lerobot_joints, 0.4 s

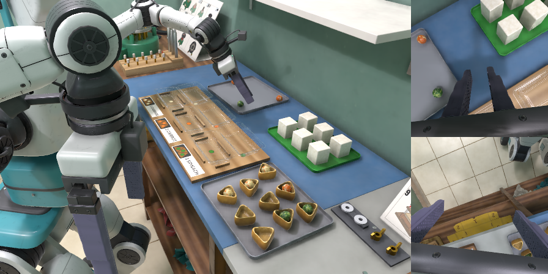R joints -5 119 31 106 -54 103 -150, 342 -376 262, 0 0 -100, 0 100 0, 128. L joints 113 70 -110 114 -107 68 54, 537 347 101, 52 5 -85, 10 -100 0, 29. Torso joints 260. Base. Camera 485 -688 616, -8 83 -55, 100 8 -1
{"right_j1.pos": -5.5, "right_j2.pos": 119.4, "right_j3.pos": 31.3, "right_j4.pos": 106.0, "right_j5.pos": -54.1, "right_j6.pos": 102.7, "right_j7.pos": -150.1, "right_grip.pos": 100, "left_j1.pos": 112.9, "left_j2.pos": 69.5, "left_j3.pos": -109.8, "left_j4.pos": 114.0, "left_j5.pos": -107.1, "left_j6.pos": 68.1, "left_j7.pos": 53.7, "left_grip.pos": 22, "t1.pos": 259.6, "forward.pos": 0.0, "left.pos": 0.0, "turn_left.pos": 0.0}

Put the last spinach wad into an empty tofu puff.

{"right_j1.pos": -5.5, "right_j2.pos": 119.5, "right_j3.pos": 31.4, "right_j4.pos": 105.8, "right_j5.pos": -54.0, "right_j6.pos": 102.8, "right_j7.pos": -150.2, "right_grip.pos": 100, "left_j1.pos": 112.4, "left_j2.pos": 82.8, "left_j3.pos": -112.6, "left_j4.pos": 111.7, "left_j5.pos": -107.1, "left_j6.pos": 65.1, "left_j7.pos": 41.8, "left_grip.pos": 22, "t1.pos": 258.1, "forward.pos": 0.0, "left.pos": 0.0, "turn_left.pos": 0.0}
